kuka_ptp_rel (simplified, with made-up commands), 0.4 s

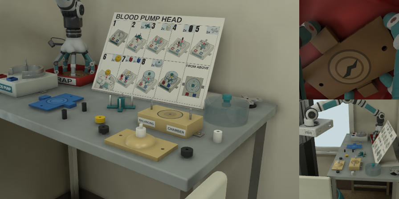R joints -40 65 62 0 53 53, 591 441 19, 1 0 -100, 97 -24 1, 116, tips 0 -75 147, 82 -28 147, 36 50 147, -36 49 147, -81 -28 147. Torso joints 737. Base. Camera 2 -778 337, 59 75 -30, 79 -62 2

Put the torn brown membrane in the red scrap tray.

GRIP(120.1)
SET_thumb({thumb_x 0.0, thumb_y -2.6, thumb_z -0.7})
SET_index({index_x 2.6, index_y -1.1, index_z 0.5})
SET_middle({middle_x 2.1, middle_y 1.7, middle_z 0.0})
SET_ring({ring_x -1.4, ring_y 1.4, ring_z 0.0})
SET_little({little_x -2.0, little_y -0.5, little_z 0.6})
